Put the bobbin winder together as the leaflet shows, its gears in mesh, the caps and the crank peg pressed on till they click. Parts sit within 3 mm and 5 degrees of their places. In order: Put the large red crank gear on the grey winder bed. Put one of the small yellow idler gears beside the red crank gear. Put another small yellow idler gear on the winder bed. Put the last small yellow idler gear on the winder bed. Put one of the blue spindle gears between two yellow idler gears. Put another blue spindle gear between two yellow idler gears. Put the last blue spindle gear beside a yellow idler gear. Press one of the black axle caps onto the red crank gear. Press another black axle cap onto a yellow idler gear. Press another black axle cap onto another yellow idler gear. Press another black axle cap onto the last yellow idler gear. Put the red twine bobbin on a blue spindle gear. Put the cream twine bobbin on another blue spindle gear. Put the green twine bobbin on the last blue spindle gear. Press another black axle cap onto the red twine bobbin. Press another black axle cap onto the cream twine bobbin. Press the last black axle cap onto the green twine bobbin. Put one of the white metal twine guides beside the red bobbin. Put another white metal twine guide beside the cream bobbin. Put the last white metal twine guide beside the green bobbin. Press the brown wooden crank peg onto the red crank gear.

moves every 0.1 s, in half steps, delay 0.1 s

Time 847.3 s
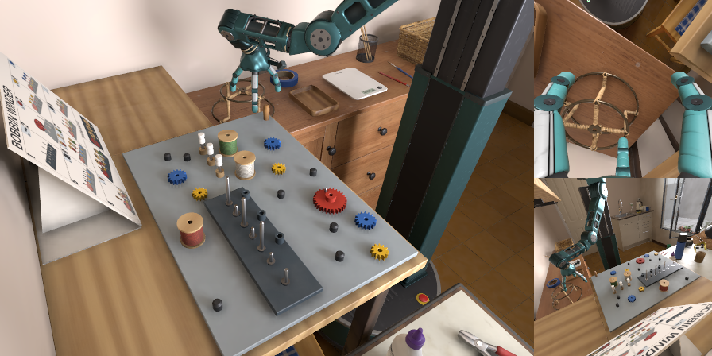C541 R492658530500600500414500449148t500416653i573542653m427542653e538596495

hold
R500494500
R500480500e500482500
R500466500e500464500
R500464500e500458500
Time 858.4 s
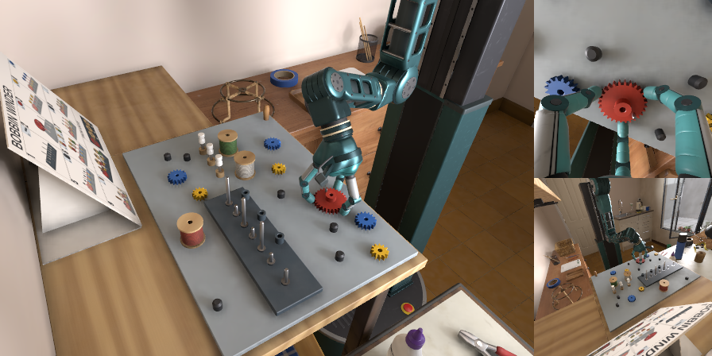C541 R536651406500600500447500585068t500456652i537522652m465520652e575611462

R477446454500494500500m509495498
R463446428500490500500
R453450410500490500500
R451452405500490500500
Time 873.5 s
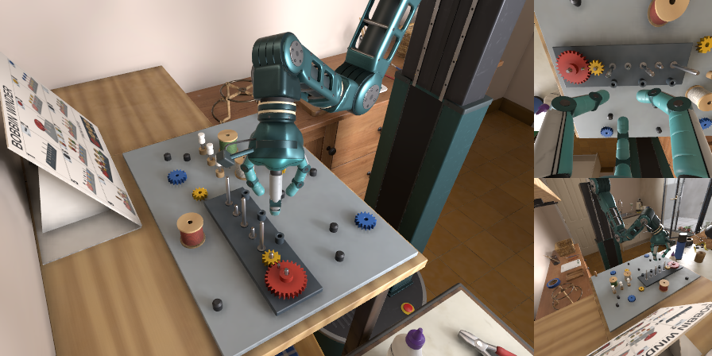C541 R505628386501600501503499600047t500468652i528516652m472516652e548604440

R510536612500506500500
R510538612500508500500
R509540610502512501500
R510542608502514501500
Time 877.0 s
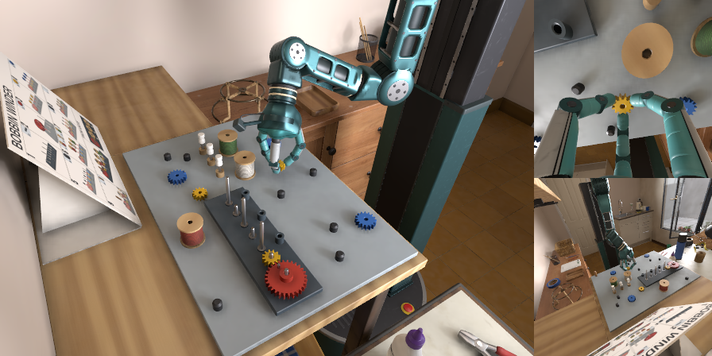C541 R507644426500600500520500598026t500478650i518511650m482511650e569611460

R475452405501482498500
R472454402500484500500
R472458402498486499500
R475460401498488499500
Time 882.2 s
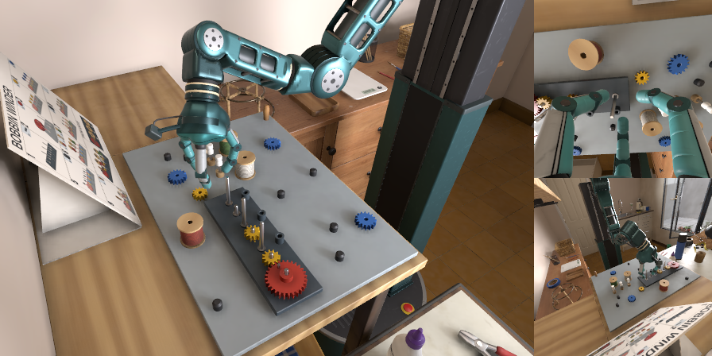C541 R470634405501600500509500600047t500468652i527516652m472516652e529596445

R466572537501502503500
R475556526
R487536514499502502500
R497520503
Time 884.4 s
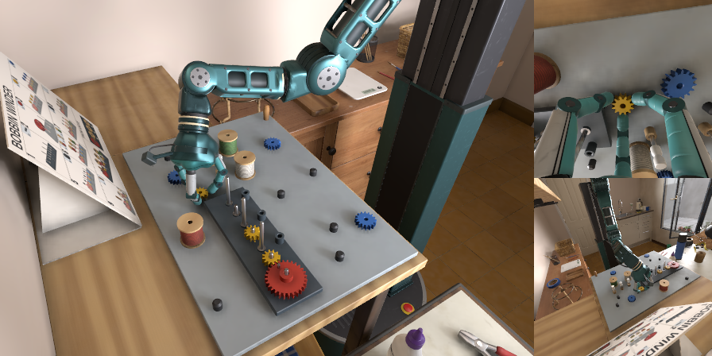C541 R464652410500600500510500599027t500478651i519511651m481511651e529597448

Rt500512495m514492493
hold
R503482499
R503452497
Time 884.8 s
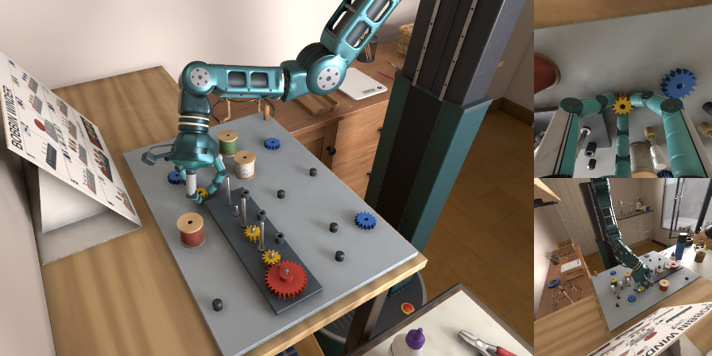C541 R464651410500600500511500599026t500478651i518511650m481511650e529597448

R517428488500498500500
R535414472501496498500
R552414458501492498500
R563420449501492498500
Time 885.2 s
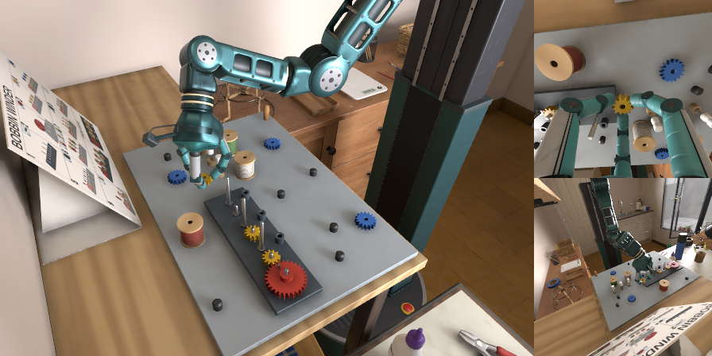C541 R471634405500600500507500600026t500478651i518510650m481511650e531597445

R568442447501492498500
R567470449501490498500
R552494458500492500500
R529510476500496500500
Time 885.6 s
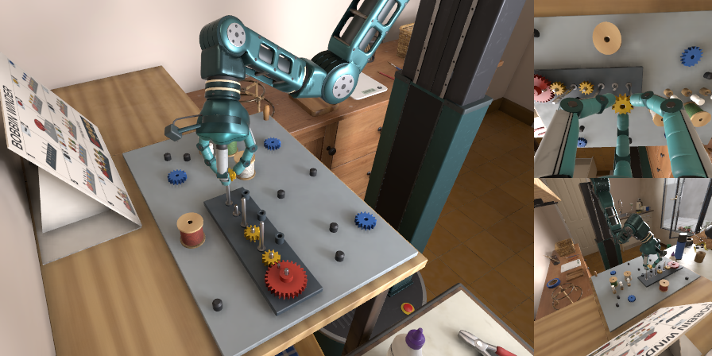C541 R484626395499600500501500600026t500478651i518510650m481511650e536599441

R513512491
hold
R500502500
hold
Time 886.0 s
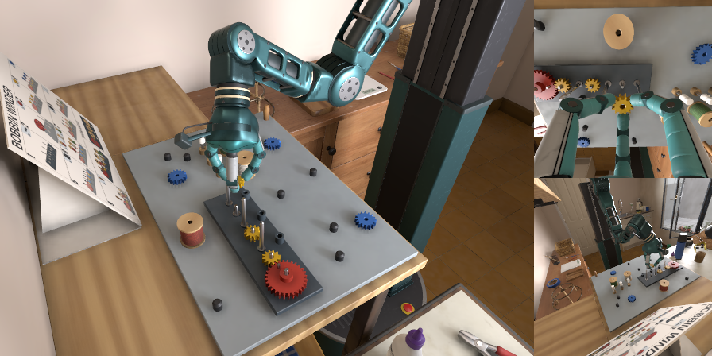C541 R486628393500600500501500600026t500478651i518510650m481511650e537600440

hold
hold
R499542497503498499500
R497580497505498498500
R501574498
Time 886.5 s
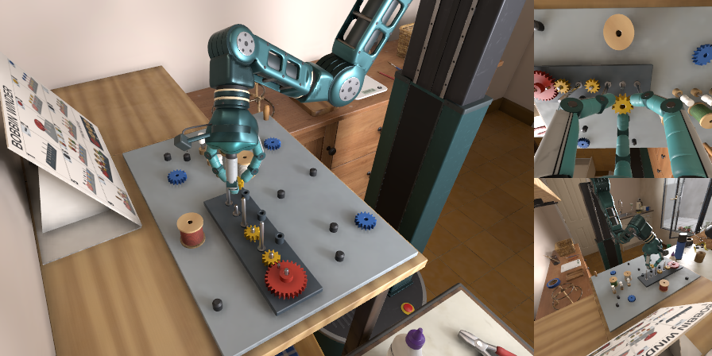C541 R485634393501600501500499600026t500478651i518510650m481511650e538600441

R500540500
R500520500
R500516500
R502524501
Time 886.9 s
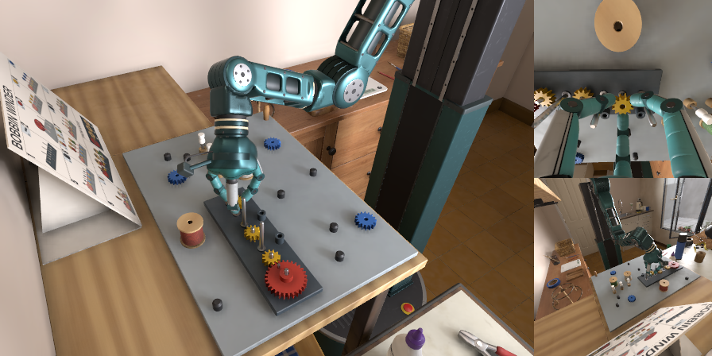C541 R485642393501600503500497600026t500478651i518510650m481511650e540601442

R500530500
R500524500t500511496i485492493m515493494
R500516500i485492493m515493494
Ri485492493m515493494
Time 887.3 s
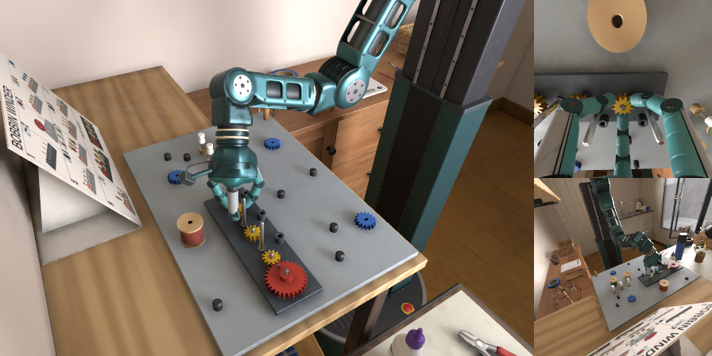C541 R485647393501600503500497600026t500478651i518510651m482511651e541602442

Rm515493493
Rm515493493
Rm515493492
Rt500508497i489494495m511495495
Rt500503499i496498499m504498499
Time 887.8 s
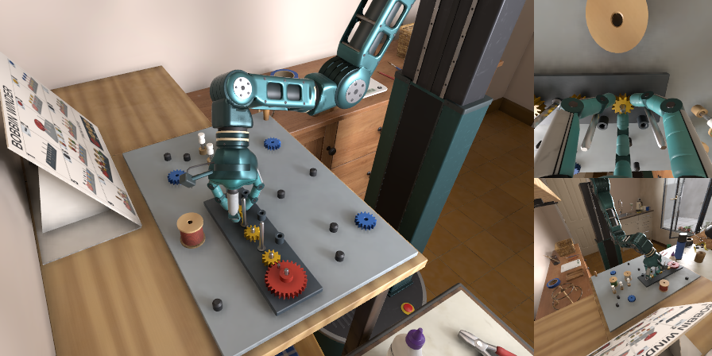C541 R485648393501600502500498600029t500477652i519511651m480511651e541602442

Rt500499500i501500500m499500500
Rt500499500
Rt500498500i501501500m499501500
Rt500498500i502501500m498501500
Rt500494500i505503500m494503500
Rt500489500i511507500m489506500
Rt500490501i510506501m490506501
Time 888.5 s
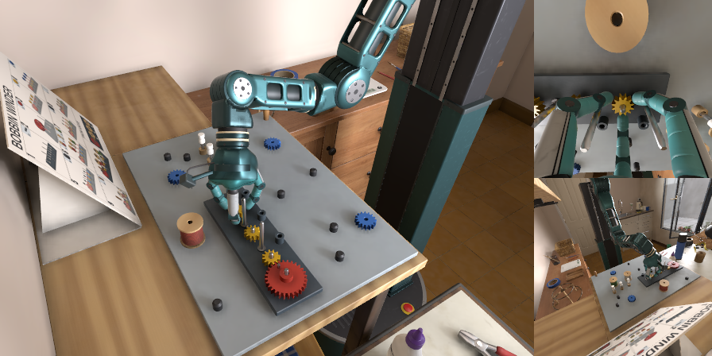C541 R485648393501600503500497600042t500470652i525514651m475515651e541602442

hold
Rt500497500
hold
R500496500t500499500
R500472500
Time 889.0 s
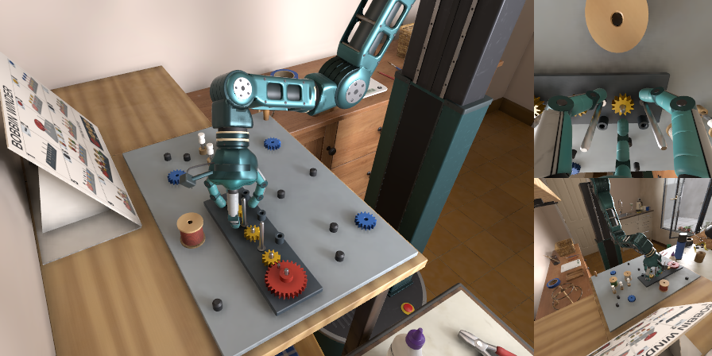C541 R485648393501600502500498600056t500463652i531518652m468518652e541602442

R498442499
R494418504
R488414512
R464432532500502500500
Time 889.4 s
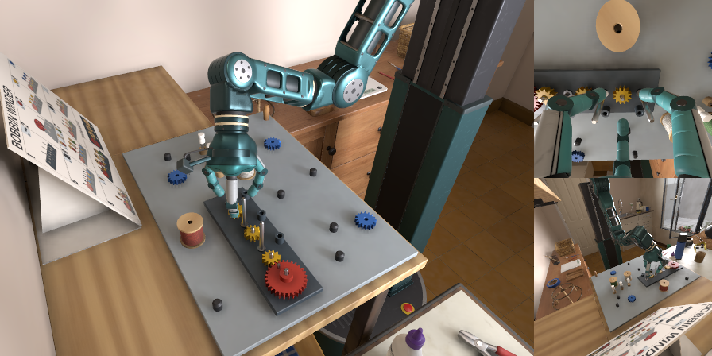C541 R485635394500600502500498600057t500463652i531518652m468518652e537600441

R439462551500504500500
R428496562500506500500
R427522563498506499500
R429538564
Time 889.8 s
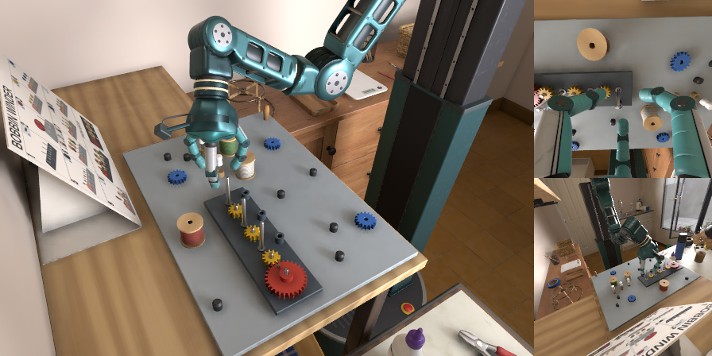C541 R472629404500600502503498600057t500463653i531518652m468518652e528596444

R431542561500502500500
R431546559499502502500
R434546558
R442546550499502502500
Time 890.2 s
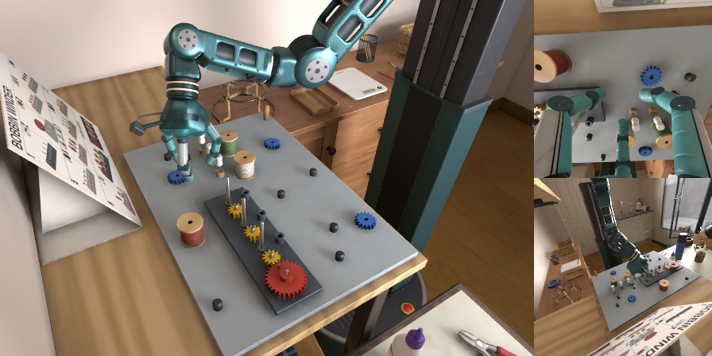C541 R458638417501600501505499600057t500463653i531518652m468518652e520591450

R452540542499502502500
R470532526
R489522510
R499512502
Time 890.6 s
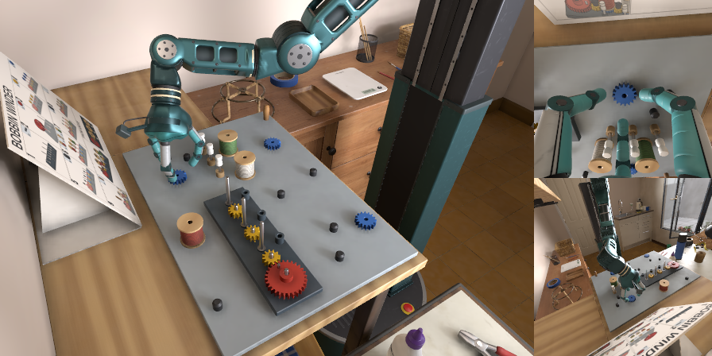C541 R449646424501600500506500600057t500463653i531518652m468518652e515587452

hold
hold
hold
hold
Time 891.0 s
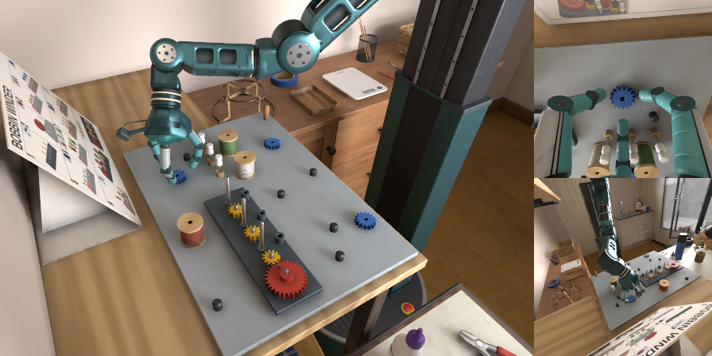C541 R449647424500600500506500600057t500463653i531518652m468518652e515587452

R501514498
R501528498
R501526498
R500514500
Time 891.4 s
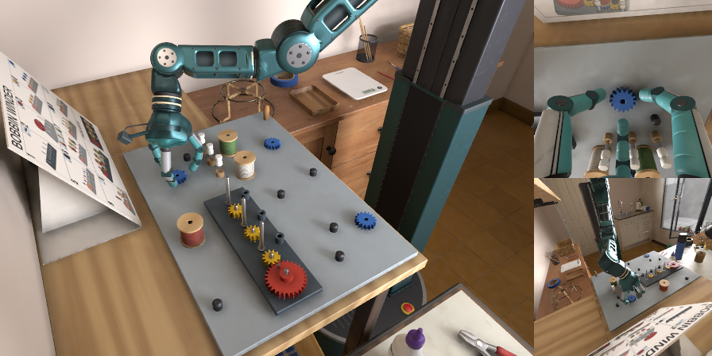C541 R449651424500600500506500600057t500463653i531518652m468518652e515587452

hold
hold
R500500500
hold
Rt500503500i498499500m502499500
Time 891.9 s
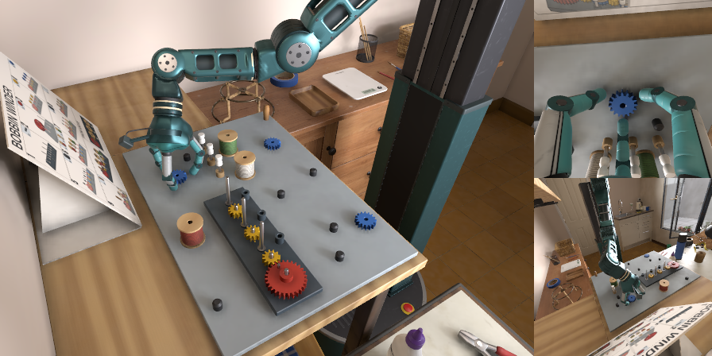C541 R449652424500600500506500600057t500463652i531518652m468518652e515587452

Rt500508500i493496500m507496500
Rt500502500i498499500m503498500
Rt500505498i493496498m508496498
Rt500509497i489494496m511493496
Ri489494496m511493496
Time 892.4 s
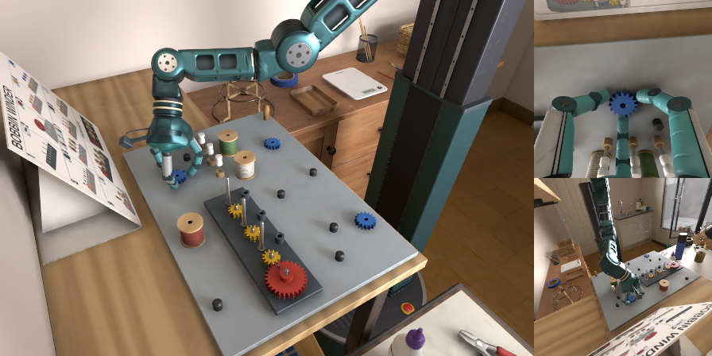C541 R449652424500600500506500600043t500470651i526515651m475515651e515587452

Rt500498501i502501501m499501501
Rt500501500i498499500m502499500
Rt500504499i494496498m507496498
Rt500507498i491495497m510494497
